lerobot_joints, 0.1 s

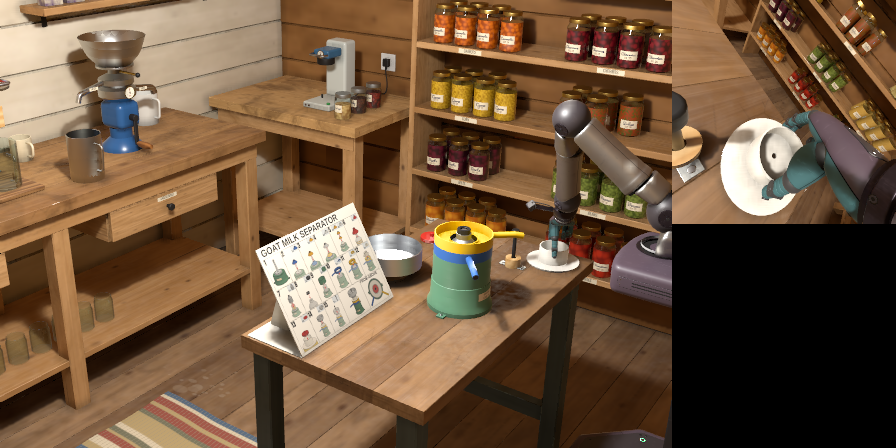R joints -13 52 -38 119 14 -7 43, 448 -214 54, 0 0 -100, 43 -90 0, 96, tips 15 -8 124, 23 101 125, 6 104 125, -10 40 66, -22 39 60. Torso joints 684. Base. Camera -487 2166 1178, 56 -73 -39, -80 -60 0
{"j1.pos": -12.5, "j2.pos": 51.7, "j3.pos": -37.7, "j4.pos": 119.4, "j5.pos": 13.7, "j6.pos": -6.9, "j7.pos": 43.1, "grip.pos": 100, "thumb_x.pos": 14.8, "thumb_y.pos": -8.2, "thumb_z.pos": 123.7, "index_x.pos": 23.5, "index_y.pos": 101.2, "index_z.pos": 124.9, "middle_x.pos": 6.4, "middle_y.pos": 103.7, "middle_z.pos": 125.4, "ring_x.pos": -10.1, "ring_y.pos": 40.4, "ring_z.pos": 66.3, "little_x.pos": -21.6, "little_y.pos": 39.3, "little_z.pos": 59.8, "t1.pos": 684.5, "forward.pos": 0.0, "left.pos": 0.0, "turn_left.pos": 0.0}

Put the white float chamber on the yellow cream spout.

{"j1.pos": -12.6, "j2.pos": 51.6, "j3.pos": -37.7, "j4.pos": 119.4, "j5.pos": 13.7, "j6.pos": -6.9, "j7.pos": 43.1, "grip.pos": 73, "thumb_x.pos": 14.8, "thumb_y.pos": -1.2, "thumb_z.pos": 124.7, "index_x.pos": 23.5, "index_y.pos": 94.2, "index_z.pos": 125.9, "middle_x.pos": 6.4, "middle_y.pos": 91.7, "middle_z.pos": 125.4, "ring_x.pos": -10.1, "ring_y.pos": 40.5, "ring_z.pos": 66.1, "little_x.pos": -21.2, "little_y.pos": 39.3, "little_z.pos": 60.2, "t1.pos": 684.5, "forward.pos": -0.1, "left.pos": 0.1, "turn_left.pos": 0.0}
